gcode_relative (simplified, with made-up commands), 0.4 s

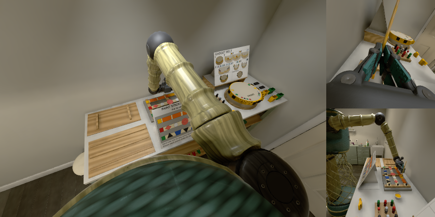R 796 -529 154, -8 -99 -15, -100 8 1, 7. Base. Head -27 50. Camera 119 -35 819, 58 -29 -76, -45 -89 0

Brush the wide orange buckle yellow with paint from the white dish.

G91 G1 X-45.4 Y-94.1 Z-8.0 A10.1 B-0.8 C0.1 S0.1
